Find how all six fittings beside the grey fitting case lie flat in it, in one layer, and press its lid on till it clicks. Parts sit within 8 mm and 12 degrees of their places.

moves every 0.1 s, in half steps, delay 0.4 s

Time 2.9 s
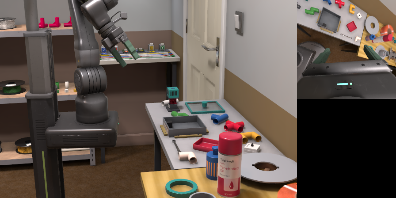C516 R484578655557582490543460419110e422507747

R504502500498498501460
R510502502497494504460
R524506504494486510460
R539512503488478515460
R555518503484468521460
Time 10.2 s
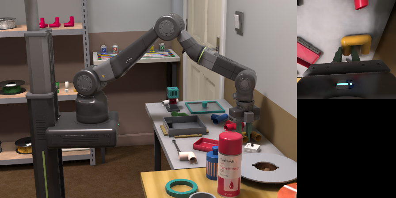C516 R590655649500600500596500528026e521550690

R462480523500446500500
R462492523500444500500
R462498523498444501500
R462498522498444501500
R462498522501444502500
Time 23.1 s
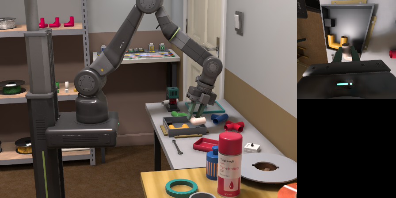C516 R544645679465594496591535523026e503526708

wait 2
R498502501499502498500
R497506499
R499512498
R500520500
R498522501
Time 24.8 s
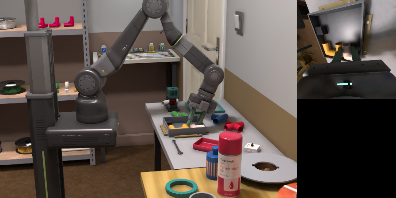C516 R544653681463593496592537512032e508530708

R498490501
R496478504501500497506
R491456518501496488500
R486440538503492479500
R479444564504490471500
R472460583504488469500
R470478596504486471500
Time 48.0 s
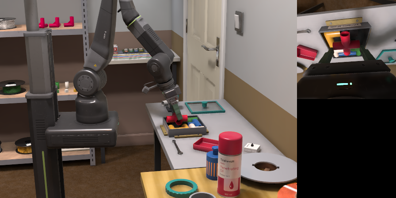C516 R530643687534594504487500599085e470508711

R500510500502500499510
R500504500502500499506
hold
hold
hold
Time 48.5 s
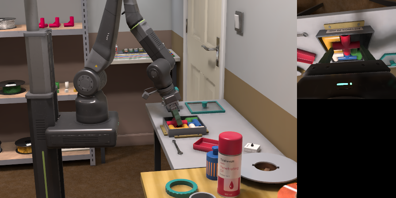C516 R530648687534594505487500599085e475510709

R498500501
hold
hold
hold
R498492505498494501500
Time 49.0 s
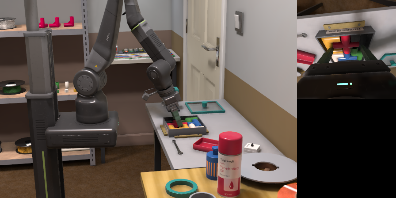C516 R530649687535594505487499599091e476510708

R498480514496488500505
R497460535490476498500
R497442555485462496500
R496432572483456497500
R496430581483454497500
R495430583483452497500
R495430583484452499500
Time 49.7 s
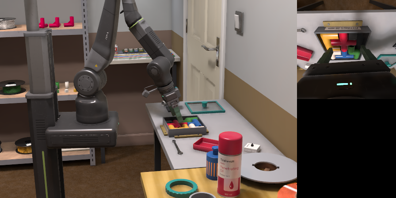C516 R530645691534594505477503597091e471508712

R497436582484454499500
R497444582484454499500
R497464582482452500500
R497484584483452502500
R497496584486452507500
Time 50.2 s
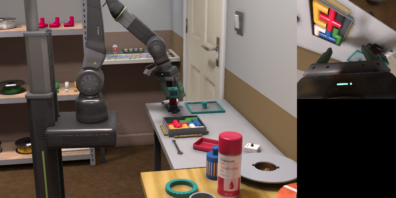C516 R529626712534594505438519576096e447503720

R497504584486452512500
R498522581487452513500
R498540581487452513500
R497558582488452515500
R497570582490450516500
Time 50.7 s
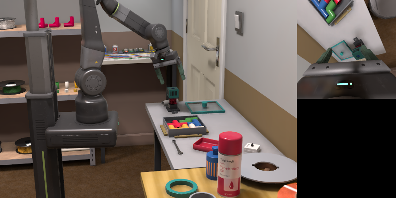C516 R527617735531595504411527537096e440502721

R497576582493450517500
R496576581493452517500
R497570573495452516500
R497560560498456514500
R496542538499468512500
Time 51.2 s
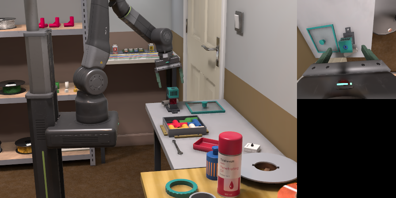C516 R527629758516599501402516490096e457505734

R498522519499482507500
R498506505
hold
R499498498502500499500
hold
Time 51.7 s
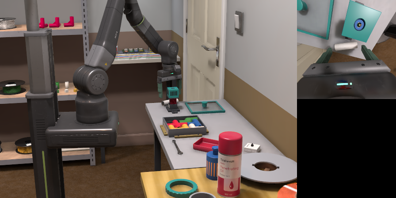C516 R526647776501600500413501450096e474515752

hold
hold
hold
hold
R498498496
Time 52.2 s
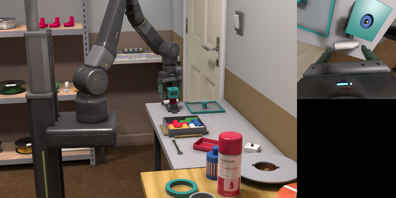C516 R526648777500600500415500448096e475515753

R497498495
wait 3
R499502498498498501500
R500508500
R500516500
R499520498
R498516496
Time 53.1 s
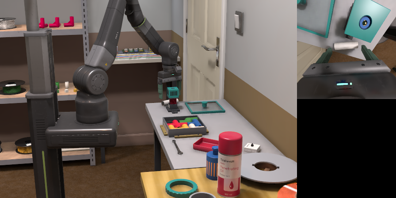C516 R526648776500600500415500447096e475515753

R499508498500500500460
R499504498500500500460
R499502498500500500460
R499500498500500500460
R499500498500500500490
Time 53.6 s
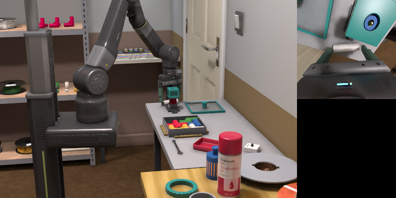C516 R526652776500600499415500447096e477517755

R497500499500500500490
R497500499500500500490
hold
R499500498
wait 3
R499494498
R499486498
R499468498
R499454498
R499444498
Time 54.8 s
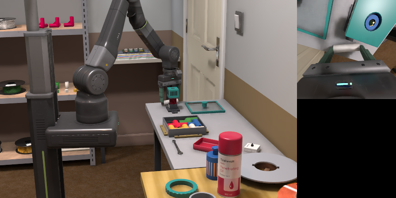C516 R526652776500600499415499447085e478518756

R499440498
R499438498
R499438498
R499438498
R497442495
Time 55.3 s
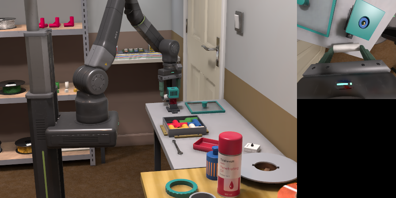C516 R526643776500600499415500447085e472514751

R498456483500504500500
R500470469500508500500
R500484446500510500500
R500494428500512500500
R500498420500512500500
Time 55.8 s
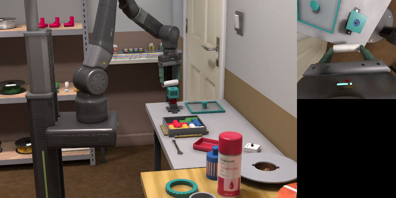C516 R526627776500600499415499447085e463508743

R500500415500512500500
R500500415500514500500
R500500415499514498500
R500498415499512498500
R500500415498512501500
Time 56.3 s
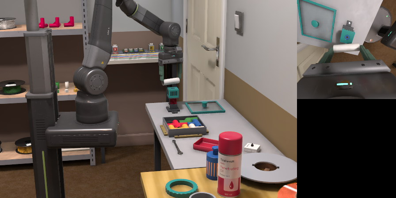C516 R526622761500600500411500455085e459506735

R500502415498514501500
R500508415500514500500
R500524415500512500500
R501540417497512499500
R501554417497514499500
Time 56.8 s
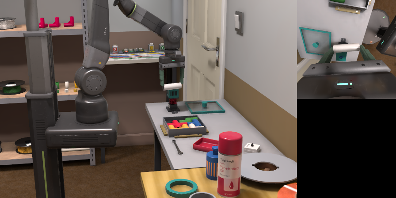C516 R527623737500600500406500467085e457504727

R499564418500514500500
R500562428500512500500
R501552444497510499500
R501532466497506499500
R499516485500504500500
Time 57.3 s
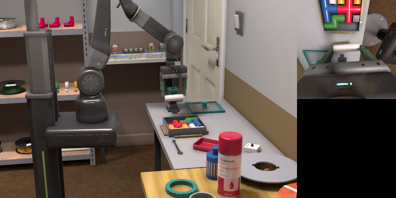C516 R527631714500600500402500479085e463506722

R497504495
hold
hold
hold
hold
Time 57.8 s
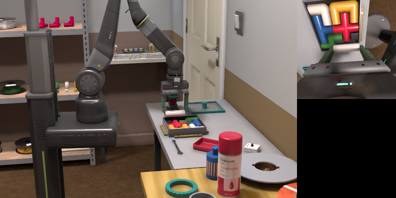C516 R527643701500600500401500487085e475509718

hold
hold
R499500503
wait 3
R498502501
R498506501498500501500
R498512501
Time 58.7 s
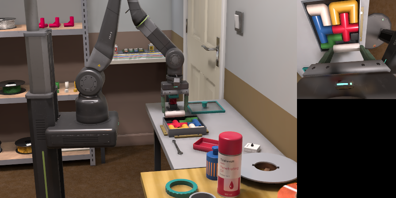C516 R527643701500600500401500487085e475510718

R500518500
R500522500
R497520499
R497514499
R498508501500500500510
R498504501500500500506
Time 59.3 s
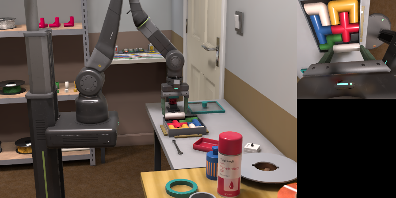C516 R527646701499600499401499487085e478511719

hold
hold
R500500500
hold
hold
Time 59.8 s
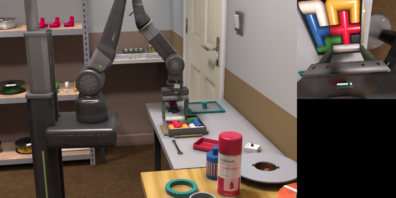C516 R527649701499600499401499487093e482512719

hold
R501490506499506494500
R508476516501516488460
R520454535504532482460
R534440554508546476471
R543450568510552475500
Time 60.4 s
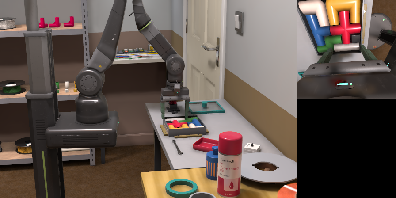C516 R527649701499600499401499487091e482512718

R548470574512554476500
R552488577517554476500
R549496576520554477500
R549500576519552484500
R549502576519552493500
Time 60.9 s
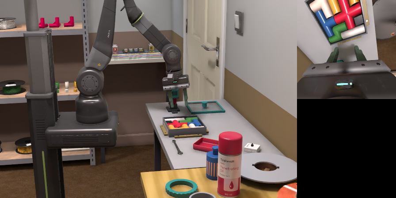C516 R534638712517599501404517521051e469507722

R551506575519552502500
R551510575518554509500
R549524576518554513500
R548534574516552514500
R546538569514552515500
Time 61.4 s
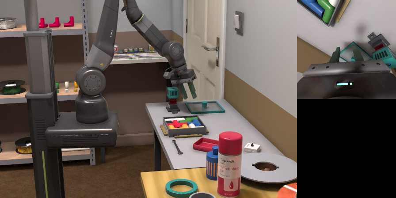C516 R548637733534594503430523567040e472509731

R539536561512550514500
R525526541508536512500
R513514521504520509500
R503504505502510504500
R498500501
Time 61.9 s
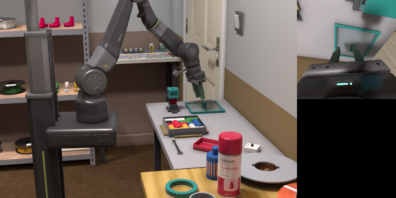C516 R562644754524597502471505595040e488518743

hold
hold
hold
hold
hold
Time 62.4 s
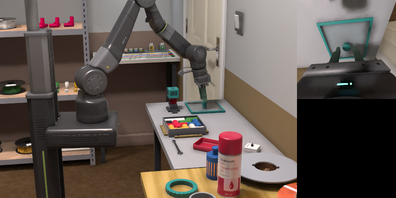C516 R566648760517599501490501599040e494523747

R498498496
hold
R498498496
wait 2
R500500500
R500504500501500502500
R500512500
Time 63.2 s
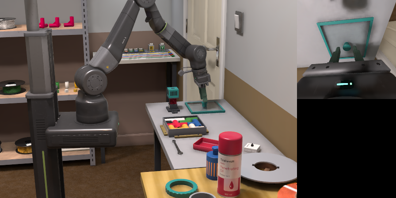C516 R566648760517598501489500599040e494523747

R502518499
R502522499
R502522499
R500514500
R500506500502500499460
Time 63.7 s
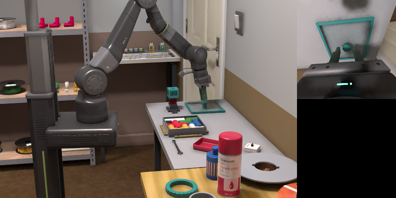C516 R567650760516599502489500599040e495524747

R499502498
R498502496
hold
hold
hold
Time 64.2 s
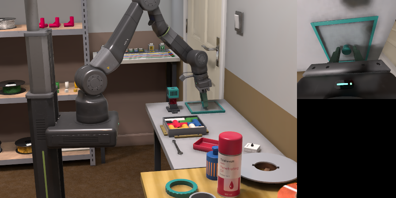C516 R567654760517599502489499599040e498527749

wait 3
R498492501
R498484501
R499468498
R498452496
R498440496
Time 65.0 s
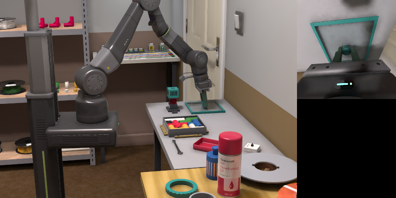C516 R567655760517599502489499599027e498527749

R496436493
R489436479
R483436462
R474436444
R467440429
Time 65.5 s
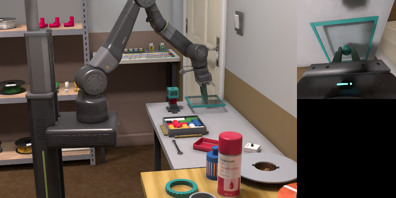C516 R567645760517599502489499599027e493522746

R465450421
R464464420498498501500
R465480421
R465492421
R465498421500500500500
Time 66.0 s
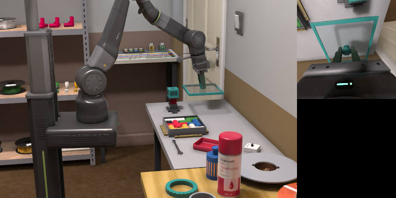C516 R562628748517599503489499599027e480513736

R464498420
R464502420
R465508421
R465522421
R465538421
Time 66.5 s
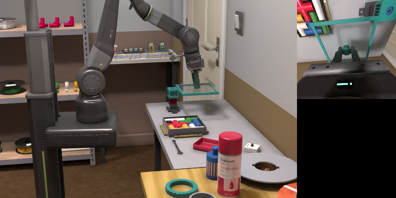C516 R553623726517599503488499599027e471508726

R465554421
R467562425499498498500
R471560434
R476552447
R484534468498500501500
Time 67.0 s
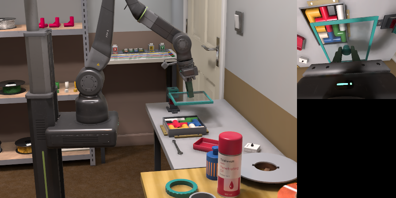C516 R544628704517599503488499599027e468507719

R490516485
R496504496
hold
hold
R498498501
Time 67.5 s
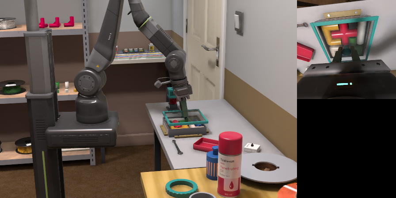C516 R537643688517598503487499599027e478511712

hold
hold
hold
hold
R499500503
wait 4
R498502501
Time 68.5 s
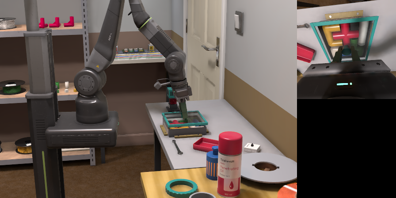C516 R537644688517598502487500599027e478511711

R496506502501500502500
R496510502
R498512501
R498512501
R498508501
R500504500
R500504500
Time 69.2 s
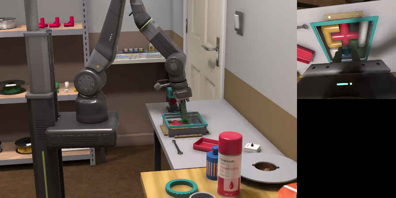C516 R537645688516599503487499599027e480512711

R498504501
R498508501
R499512503
R499518503
R499522503
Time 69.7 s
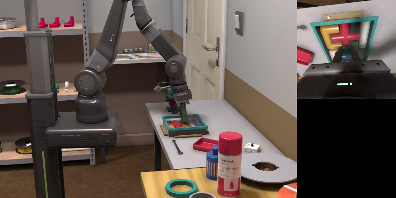C516 R537648688517599503487499599027e482513711

R501526502
R501530502
R501532502
R501534502
R501536502
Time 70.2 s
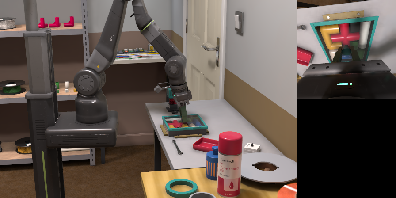C516 R537648688517599503487499599027e482513711

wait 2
R501528502
R499520503
R499512503
R498504501
R498498501
R498492501
R498490501
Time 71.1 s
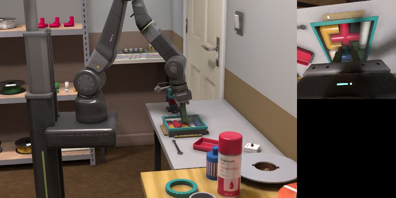C516 R537648688517599503487499599027e482513711

hold
hold
hold
hold
hold
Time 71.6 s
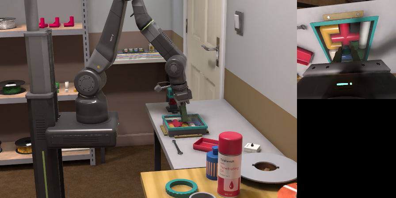C516 R537647688516599503487499599027e481513711

hold
R498500501
R498504501
hold
R498502501502500499517
hold
R496500502500500500500
hold
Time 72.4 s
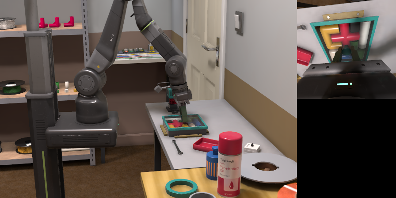C516 R537648688516599503487499599027e482513711

hold
hold
hold
R498494501
R497486499
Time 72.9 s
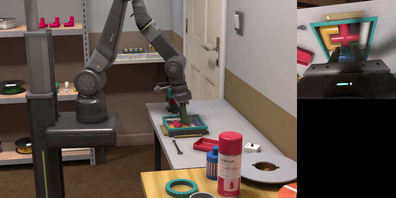C516 R537648688517599503487499599044e482513711

R493468499
R490452498
R488440499
R488436499
R487438497
R490446498
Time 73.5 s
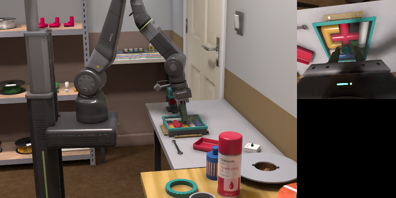C516 R536644688517599503487499599044e479511711

R493462499
R496480500
hold
hold
hold
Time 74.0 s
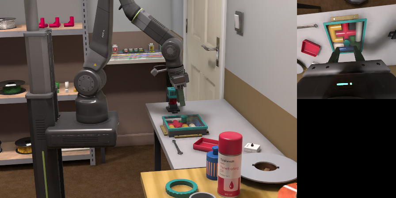C516 R533628687517599503487499599044e463506714

hold
hold
hold
hold
hold
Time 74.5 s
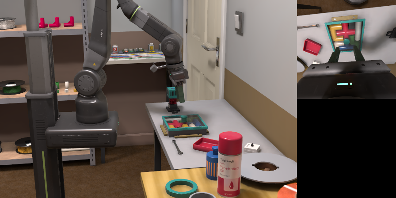C516 R533626687517599503487499599044e461505714

hold
hold
hold
hold
hold
